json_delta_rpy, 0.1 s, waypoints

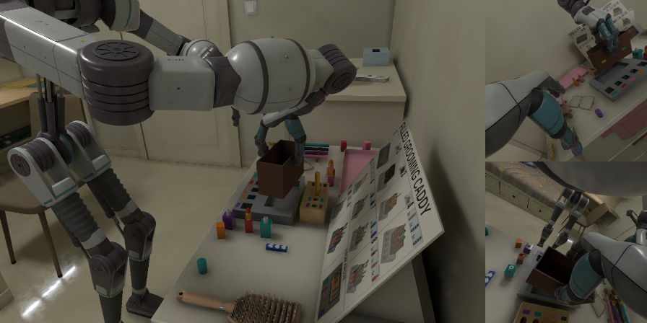R 690 -28 157, 0 0 -100, -98 18 0, 64, tips 22 15 153, 30 99 154, 6 99 154. L 532 248 157, 22 -4 -97, -96 18 -23, 119, tips 22 14 152, 30 -130 154, 6 -130 154. Base. Camera 864 -794 528, -31 84 -44, 95 31 -7

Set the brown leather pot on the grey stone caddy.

{"right": {"position": {"x": -1.4, "y": 23.2, "z": -15.5}, "rotation": {"roll": -0.2, "pitch": -0.3, "yaw": 8.6}, "grip": 0.41, "thumb": {"thumb_x": 1.2, "thumb_y": 29.3, "thumb_z": -4.9}, "index": {"index_x": -0.2, "index_y": -18.5, "index_z": -2.8}, "middle": {"middle_x": 0.2, "middle_y": -12.6, "middle_z": -2.8}}, "left": {"position": {"x": -0.6, "y": -0.1, "z": 0.1}, "rotation": {"roll": -0.1, "pitch": 0.1, "yaw": 0.5}}, "base": {"forward": -0.4, "left": -0.6, "turn_left": 0.0}}
